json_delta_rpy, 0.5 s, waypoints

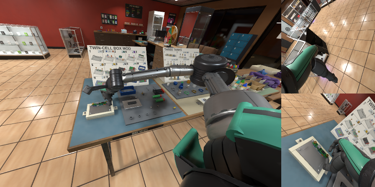R 536 -194 38, 5 0 -100, 100 -4 5, 14, tips 17 26 107, 17 68 107, 6 44 74, -10 40 66, -21 39 60. L 477 359 298, 0 0 -100, -85 -53 0, 96, tips 15 12 123, 21 -106 124, 4 -106 125, -13 -107 122, -28 -104 102. Base. Head -40 30. Camera 130 -59 400, 59 -56 -59, -64 -76 9

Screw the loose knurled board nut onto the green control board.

{"right": {"position": {"x": 0.6, "y": 0.5, "z": -0.2}, "grip": 0.05, "thumb": {"thumb_x": 1.0, "thumb_y": 5.0, "thumb_z": 0.0}, "index": {"index_x": 0.8, "index_y": -9.3, "index_z": 0.1}, "middle": {"middle_x": 0.0, "middle_y": 0.1, "middle_z": 0.2}, "little": {"little_x": 0.2, "little_y": 0.0, "little_z": 0.1}}, "left": {"position": {"x": -0.1, "y": -0.1, "z": -0.3}, "rotation": {"roll": 0.2, "pitch": -0.1, "yaw": -0.6}}}
